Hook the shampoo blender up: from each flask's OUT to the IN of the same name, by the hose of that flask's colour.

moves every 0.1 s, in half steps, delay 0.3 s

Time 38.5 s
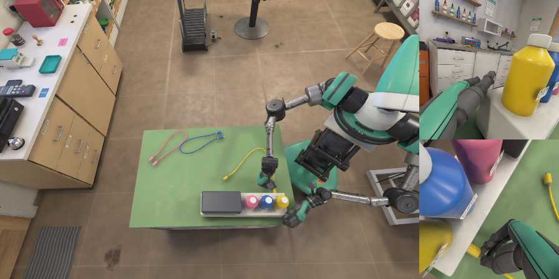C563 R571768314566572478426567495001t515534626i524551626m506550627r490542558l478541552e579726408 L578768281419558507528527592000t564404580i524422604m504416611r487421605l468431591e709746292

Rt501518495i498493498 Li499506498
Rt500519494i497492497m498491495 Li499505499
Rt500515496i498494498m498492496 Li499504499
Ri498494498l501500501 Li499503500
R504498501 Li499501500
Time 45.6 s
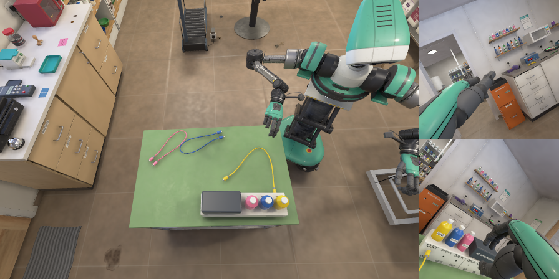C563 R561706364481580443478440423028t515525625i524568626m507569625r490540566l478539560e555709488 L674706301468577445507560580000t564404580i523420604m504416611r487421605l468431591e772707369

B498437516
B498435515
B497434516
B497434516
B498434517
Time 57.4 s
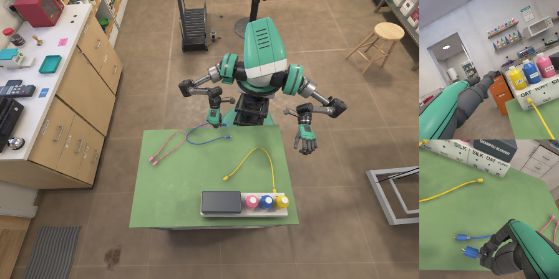C563 R502755406524596515463524410002t515533626i524549625m507552626r490542560l478541554e449749473 L602737353480577440491560580000t564404580i523420604m504416611r487421605l468431591e679757430

R517480506511534488500e503464492
R517480506509534489500e503466494
R517478506509534489500e504462497
R519478506508534487500e504466497
R519478506506534485500e502468502
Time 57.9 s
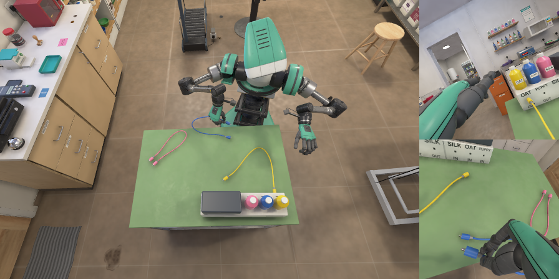C563 R507750408537591516441536428002t515533626i524549625m507552626r490542560l478541554e450739470 L602737353480577440491560580000t564404580i523420604m504416611r487421605l468431591e679757430

R521478505506536485500e502470502
R521476505506536485500e503468504
R521478505504534485500e501468508
R521478505502534486500e501466510
R521478505502534484500e502466512
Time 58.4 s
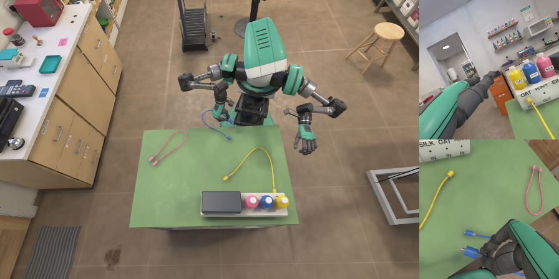C563 R512744409551585507427548451002t515533626i524549625m507552626r490542560l478541554e451731469 L602737353480577440491560580000t564404580i523420604m504416611r487421605l468431591e679757430

R521480505502534484500
R517482504500528488500
R513488504501520492500
R508492503
hold
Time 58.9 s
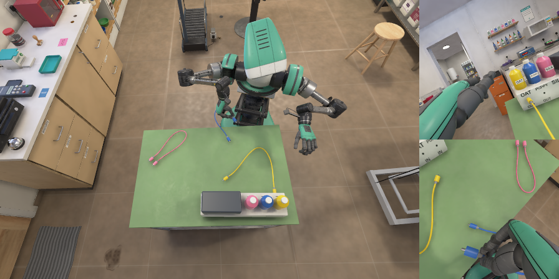C563 R518739409562578491423559476002t515533626i524549625m507552626r490542560l478541554e452723471 L602737353480577440491560580000t564404580i523420604m504416611r487421605l468431591e679757430

hold
hold
hold
hold
hold
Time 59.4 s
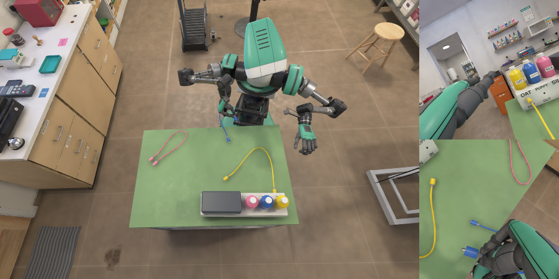C563 R520737409564575486423562483002t515533626i524549625m507552626r490542560l478541554e452722471 L602737353480577440491560580000t564404580i523420604m504416611r487421605l468431591e679757430

B501500501
B502500503
B503501504
B504501505
B505501506
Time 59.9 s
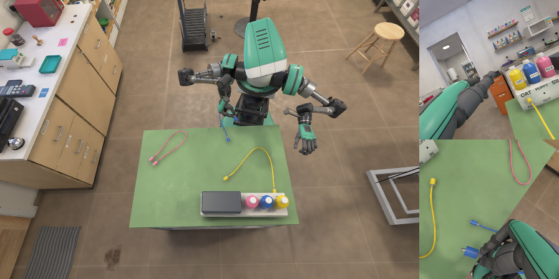C563 R520737409564575486424562483002t515533626i524549625m507552626r490542560l478541554e452722471 L602737353480577440491560580000t564404580i523420604m504416611r487421605l468431591e679757430

B506501508
B506502509
B507502510
B508502511
B509502512
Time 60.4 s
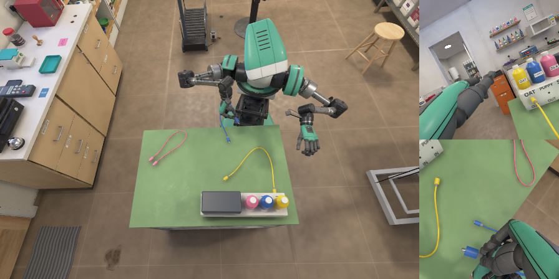C563 R522737406565575488424562482002t515533626i524549625m507552626r490542560l478541554e453722466 L605737352481577439489560579000t564404580i523420604m504416611r487421605l468431591e680757430

B509502513
B510502514
B510502515
B510503515
B511503515
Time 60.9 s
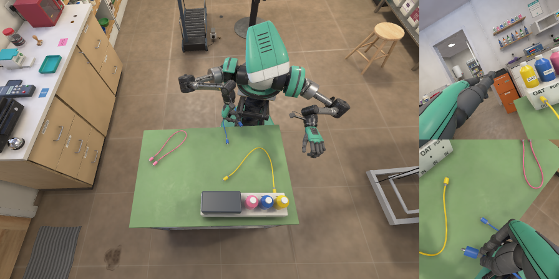C563 R526737400565575490425562479002t515533626i524549625m507552626r490542560l478541554e455722457 L611737349484577439486560579000t564404580i523420604m504416611r487421605l468431591e684757430

B511503515
B511503515
B511503515
B511502516
B511502516
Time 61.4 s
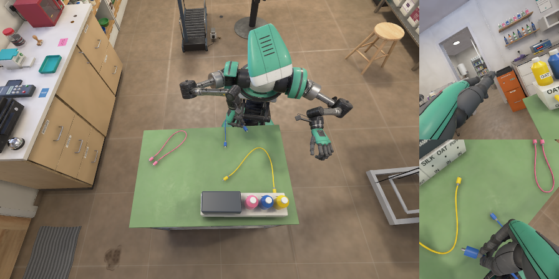C563 R532737392565575493426562475002t515533626i524549625m507552626r490542560l478541554e458722445 L619736346487577438482560578000t564404580i523420604m504416611r487421605l468431591e688757430

B511502515
B511503514
B510503513
B509503513
B508502512
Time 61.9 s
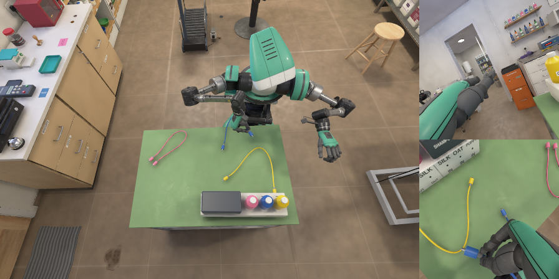C563 R539737384566575497427562470002t515533626i524549625m507552626r490542560l478541554e461722433 L628736342491577437478560577000t564404580i523420604m504416611r487421605l468431591e692757431

B508501511
B507501510
B507502509
B506502508
B505501507
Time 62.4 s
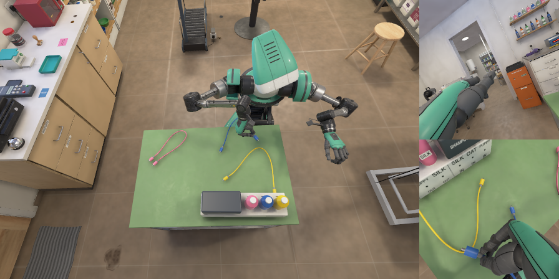C563 R544737377566575500429562467002t515533626i524549625m507552626r490542560l478541554e465722423 L636737340493577437474560576000t564404580i523420604m504416611r487421605l468431591e695757431

B503501506
B503501504
hold
B501500501
hold
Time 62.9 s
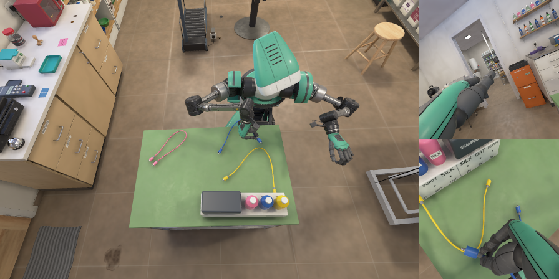C563 R548737373566575502430562465002t515533626i524549625m507552626r490542560l478541554e467722417 L641737338495577437472560575000t564404580i523420604m504416611r487421605l468431591e697757432

hold
hold
hold
hold
hold
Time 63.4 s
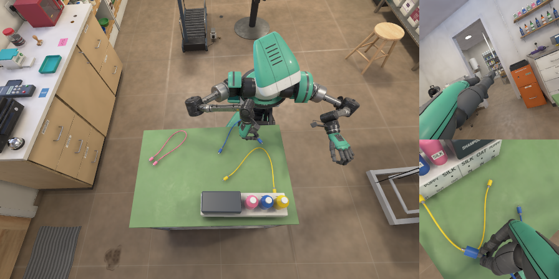C563 R549737373566575502430562465002t515533626i524549625m507552626r490542560l478541554e468722416 L641737338495577437472560575000t564404580i523420604m504416611r487421605l468431591e698757432

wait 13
R502508486498504498500 L487506496503502508500
R504516467494508497500 L473516492506504515500
R507528445489512495500 L455528484509506525500
R507536430487514494500 L445536479512508531500
R508540424485516494500 L439538478513508535500
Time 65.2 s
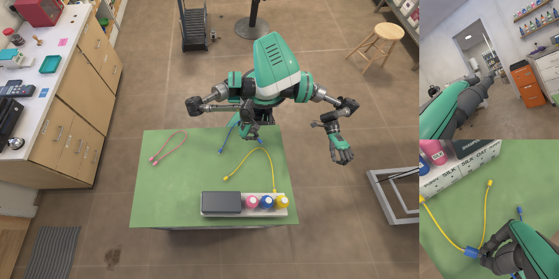C563 R549737372566575501430562465002t515534626i524549625m507552626r490542560l478541554e468722416 L641737338494578437471559575000t564404580i523420604m504416611r487421605l468431591e697757431

R508540424485518492500 L437538478513508535500
R510544426485518494500l501499501 L435538480513508535500
R508548426485518494500r500499501e510516487 L435538479513508535500
R509550428485516496500 L437538478513508537500
R507550430485516496500l500500501 L437538478513508535500
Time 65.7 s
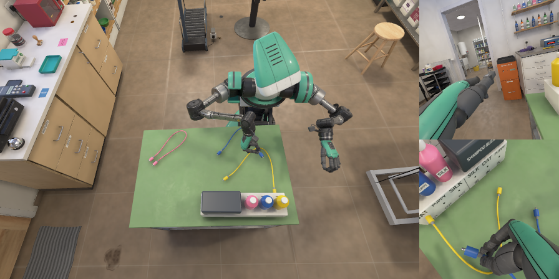C563 R551746354569571485429562467002t515534626i524549625m507552626r490542560l478541554e469727413 L626746333469579446463542583000t564404580i523420604m504416611r487421605l468431591e689767422

R509554432485516496500r500500501 L439540480513508535500e466534488
R509552432485516496500 L441540480510508533500
R507542445488514498500 L441542480510508533500
R505530459490510497500 L439544480510508531500
R503516479 L447538483509504521500
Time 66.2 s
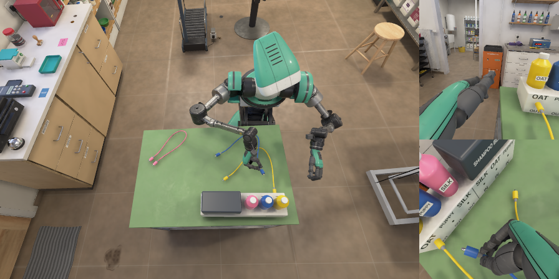C563 R553759335568566467427561470002t515534626i524549625m507552626r490541561l478540556e473732408 L608755328442571459460520590000t564404580i523420604m504416611r487421605l468431591e679777416

L458528487504502512500
L475514495
L492506499500500502500
R500500500
R500500500
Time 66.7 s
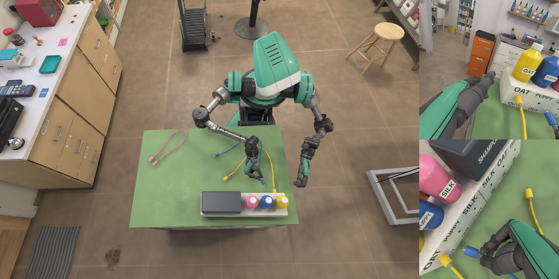C563 R554766326567562458426560471002t515534626i524549625m507552626r490541562l478540556e476736406 L594765324426559468463504593000t564404580i523420604m504416611r487421605l468431591e670785415

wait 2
Rr500500499l501500499
R500496502
hold
Rr500500499
L500498502
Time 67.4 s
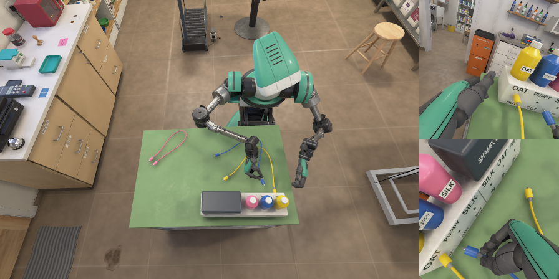C563 R554766326567562458426560471001t515534626i524549625m507552626r490541562l478540556e476736406 L593766323426559468463503593000t564404580i523420604m504416611r487421605l468431591e669786415

R500500500
R500500498502502500500
R499502496506506499500
R499502492512510498500
R498504488516514498500
R498504484520516495500
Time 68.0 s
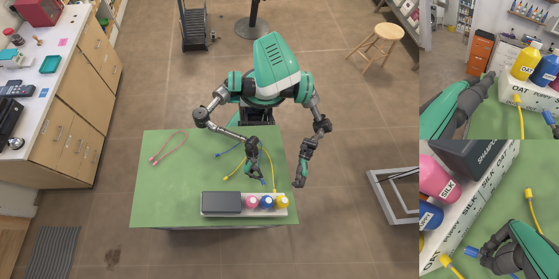C563 R554766326566562458426561472001t515534626i524549625m507552626r490541560l479540555e476736405 L593765324426559468463503593000t564404580i523420604m504416611r487421605l468431591e669786415

R498506484522516495500e528490482
R496504482520516495500 L500498500
R498504482518516498500
R498504482514512498500
R500504484
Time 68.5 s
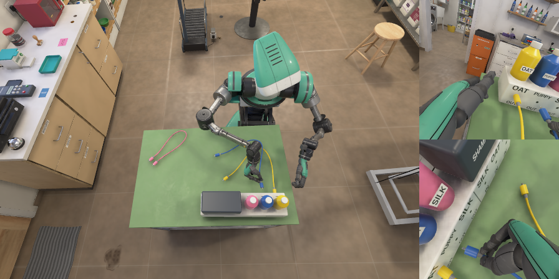C563 R553767323563566460425566490001t515534626i524549625m507552626r490541560l479540555e482735402 L593766324426559468463503593000t564404580i523420604m504416611r487421605l468431591e669786415

R499502490502502500500
hold
hold
hold
R500498498
